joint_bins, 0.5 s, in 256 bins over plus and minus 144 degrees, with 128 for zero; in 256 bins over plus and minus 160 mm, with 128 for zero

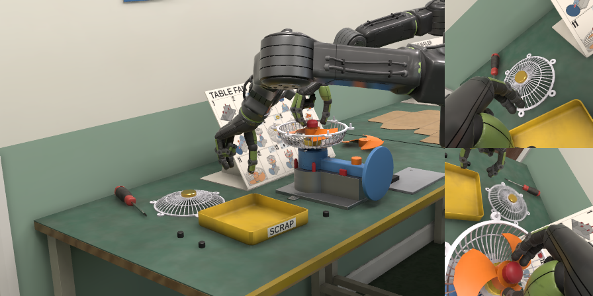R joints 104 27 -105 98 84 -47 29, 510 -1 195, 0 -1 -100, 68 74 -1, 38, tips 15 21 125, 23 73 125, 7 73 126, -10 41 65, -22 40 58. L joints 110 58 -123 109 59 -50 66, 529 274 135, 0 -1 -100, -100 -1 0, 54, tips 15 -12 124, 24 -81 125, 6 -81 125, -10 -41 66, -21 -39 59. Torso joints 414. Base. Camera -455 1348 557, 67 -70 -25, -73 -68 -5

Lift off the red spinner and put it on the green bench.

126 119 132 130 111 99 180 99 128 128 128 128 128 128 128 128 128 128 128 128 128 127 129 128 128 128 128 128 128 128 144 128 128 128 128 128 128 128 128 128 128 128 128 128 128 128 127 128 128 128
